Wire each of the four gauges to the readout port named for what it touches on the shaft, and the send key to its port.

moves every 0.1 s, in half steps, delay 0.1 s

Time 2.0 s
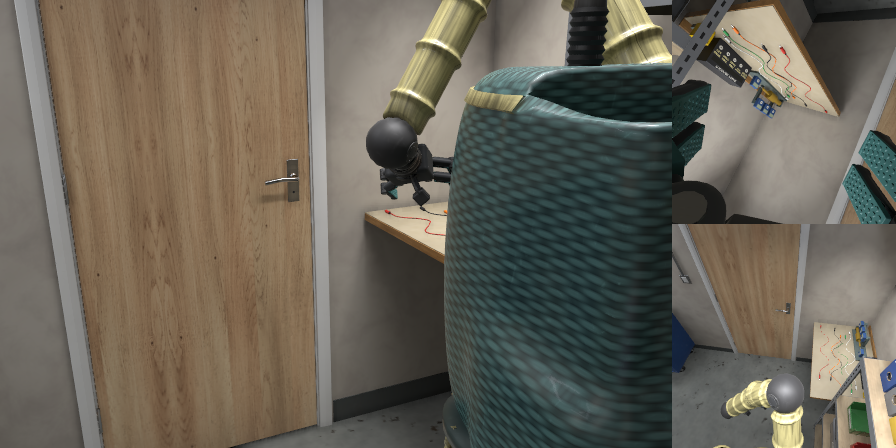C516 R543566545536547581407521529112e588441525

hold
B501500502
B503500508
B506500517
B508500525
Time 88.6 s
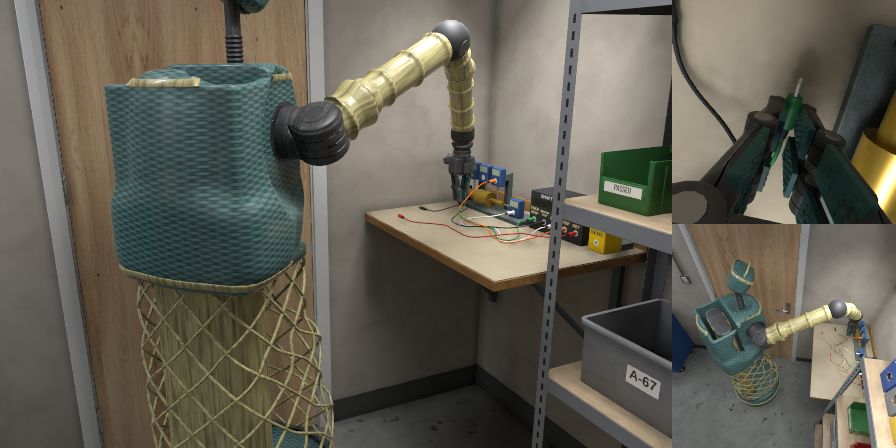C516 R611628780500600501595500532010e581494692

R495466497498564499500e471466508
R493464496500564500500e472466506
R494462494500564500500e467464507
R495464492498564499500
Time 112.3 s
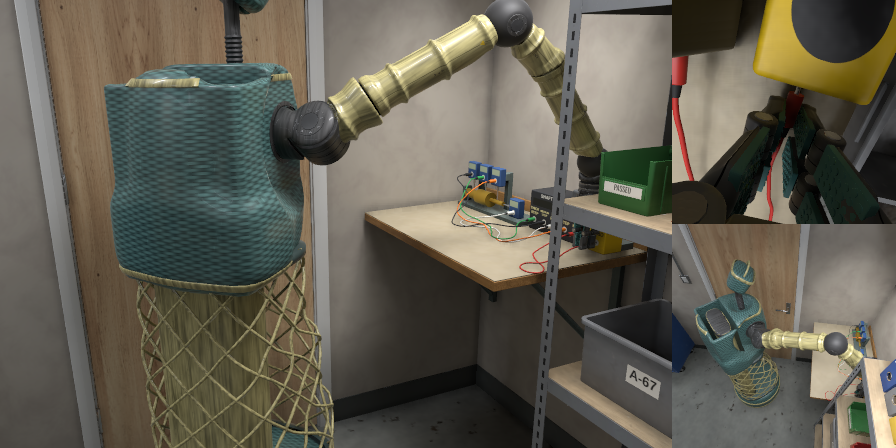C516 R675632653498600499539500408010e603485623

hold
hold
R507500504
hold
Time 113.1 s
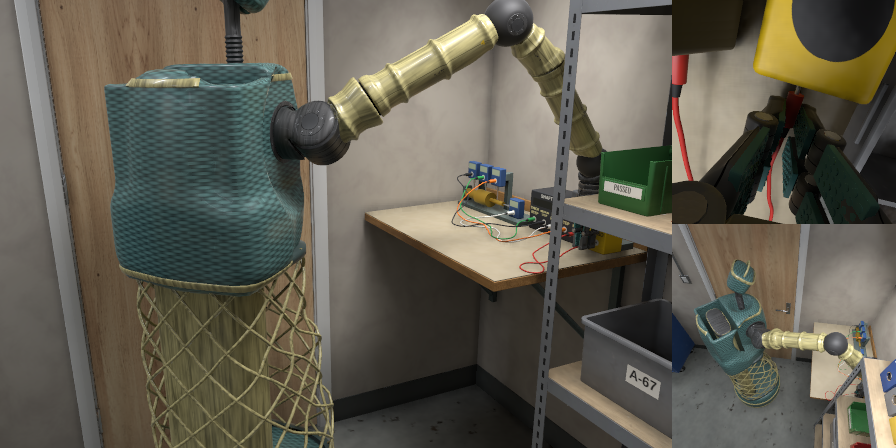C516 R675632653499600500539500408010e603485622

R503496502
hold
R503496502
hold
R503498502
R503500502
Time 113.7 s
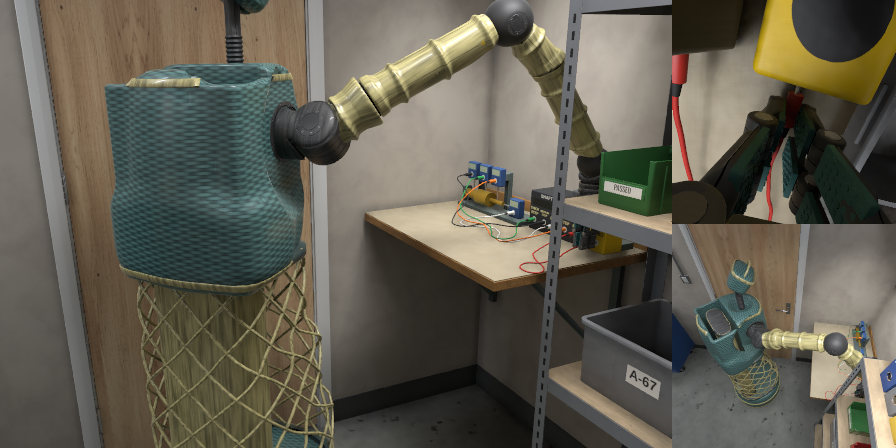C516 R675632653499600500539501408010e603485622

R502498504
R501498506
R501498506
R500498507
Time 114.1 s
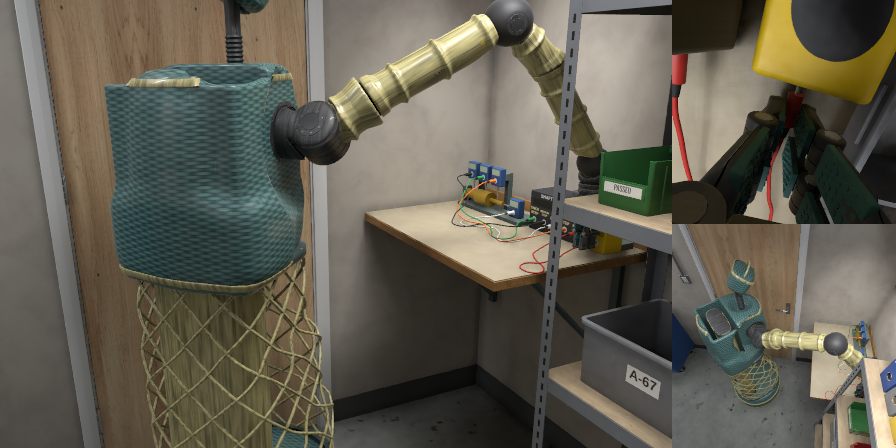C516 R675633653499600500539500408010e603485622

R502496508
R500492507
hold
R501492506
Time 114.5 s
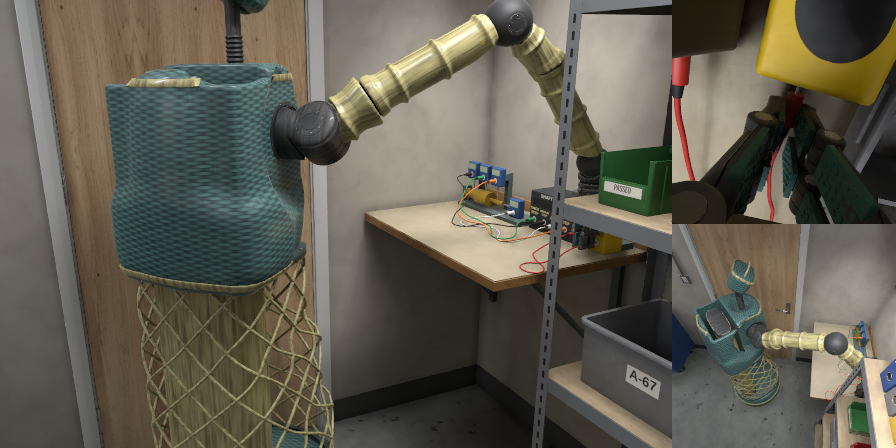C516 R675632654499600500539500408010e602485623

R502490504
R503490502
R504490501
R504494501
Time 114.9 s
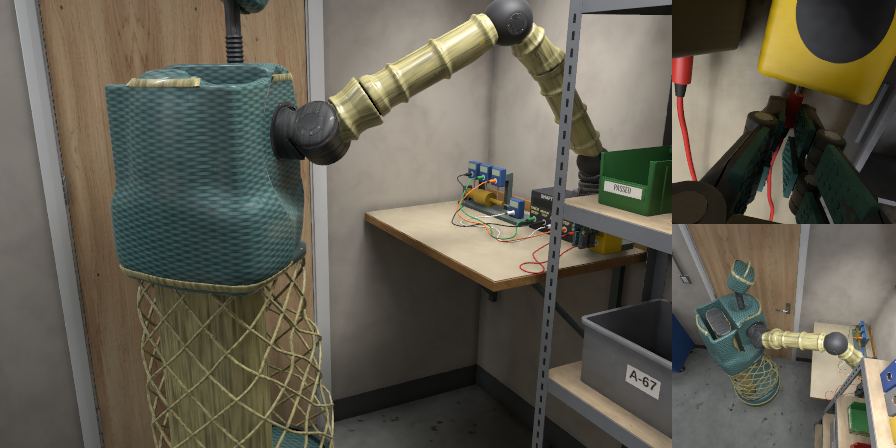C516 R675632654499600500539500408010e602484623

R506496499
R499496502
R498496503501500498500
R499496504502500497500
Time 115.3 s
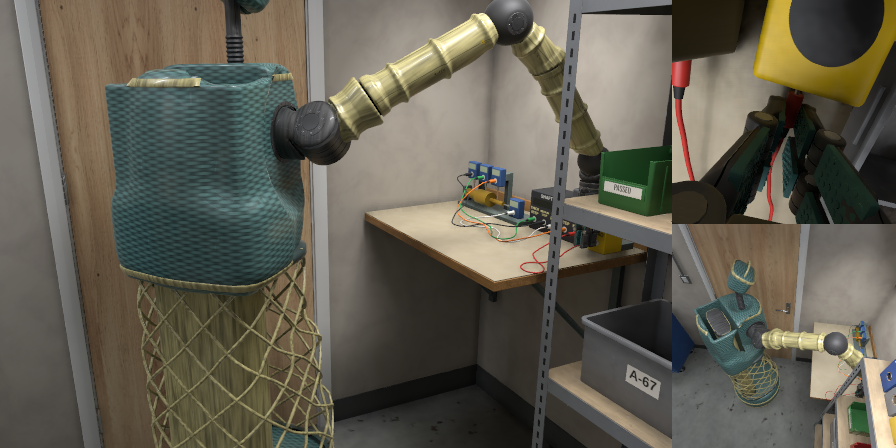C516 R676631653500600500539500408010e602484622

R502496504503500495500
hold
R502496504502498494500
R501494503502498494500
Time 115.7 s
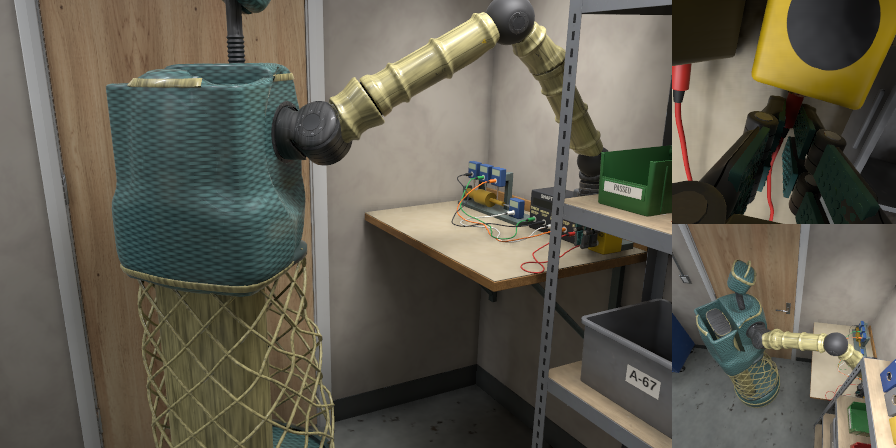C516 R676632654501600502539501408010e602483622

R499494504503498495500
R499494504
R499494504502500494500
R501494506502500494500
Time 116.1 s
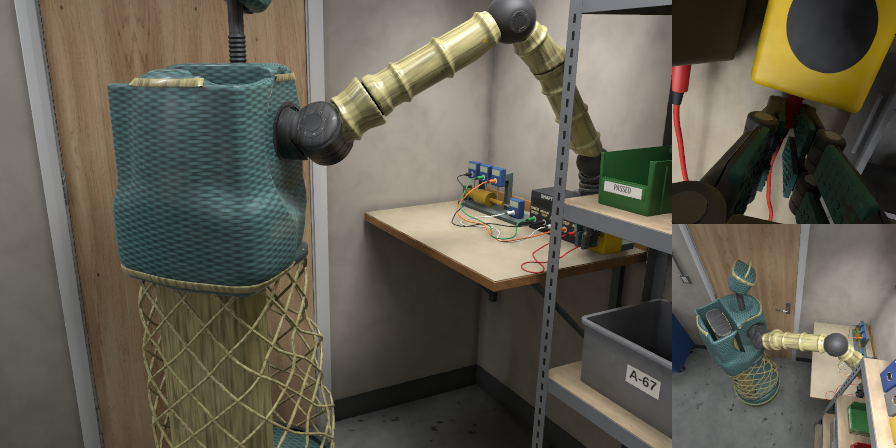C516 R677632654504600503540502408010e601482621

R501494506
R504494505503498495500
R504496505
hold
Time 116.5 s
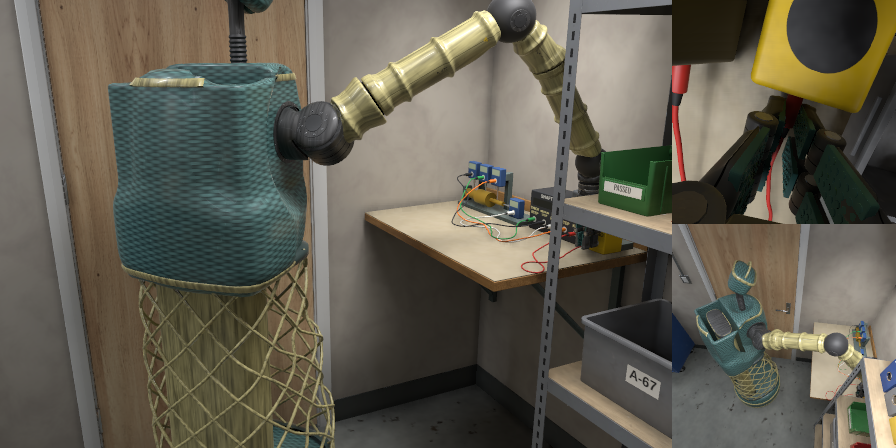C516 R677632654506600504540502409010e601482621

R497500501500500500500
hold
hold
hold
hold
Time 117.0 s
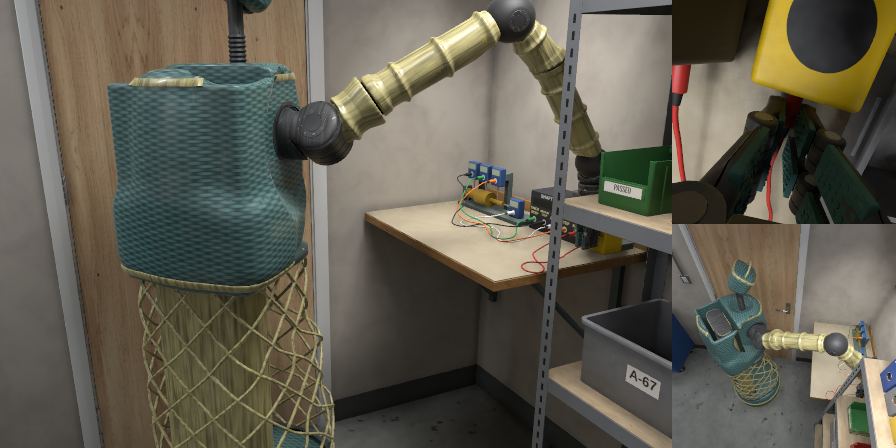C516 R677632654506600504540501408010e601482621

R502496504497500505500
R506494506493502510500
R512494508494502506500
R518498509
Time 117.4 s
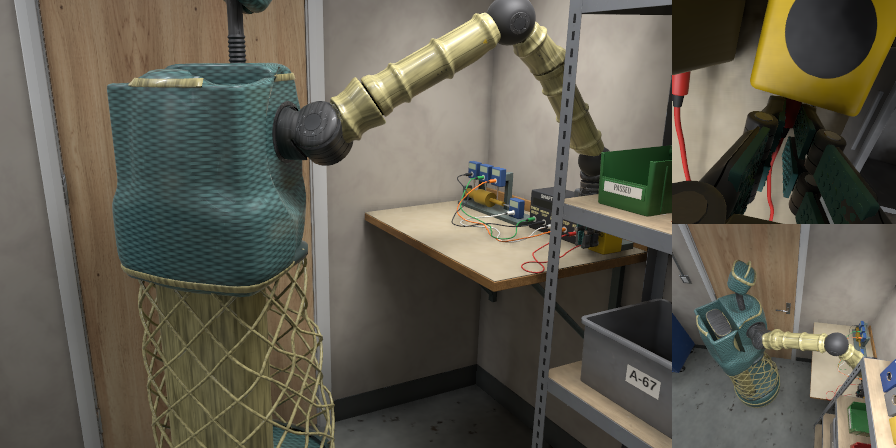C516 R677631654500600501539500408010e602483623

R520498510502500497500
R517498506
R519498508
hold
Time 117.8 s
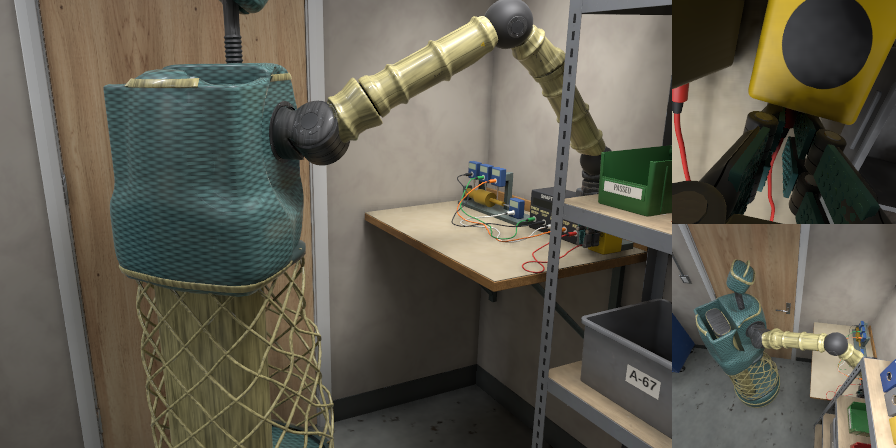C516 R678631654500600500539500408010e603486623

hold
R515498507
R513498506
R505498503501500496500
R497498501501500498518
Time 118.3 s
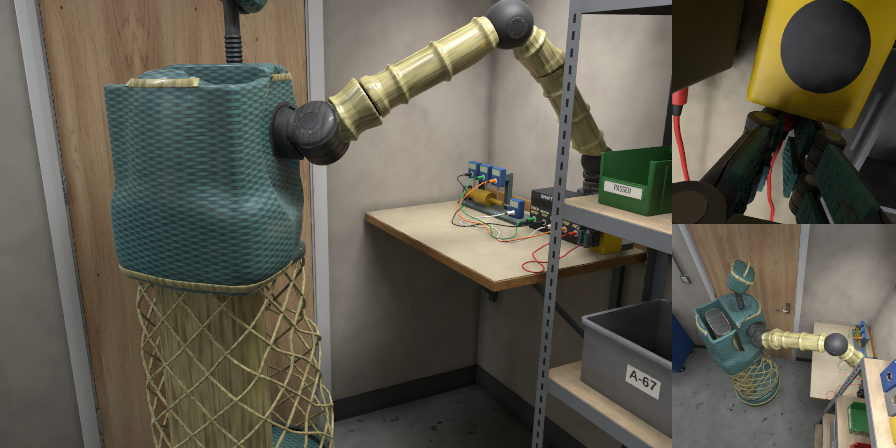C516 R679631655500600500539500408010e604487623

R496498499500500500500
hold
hold
R494492501
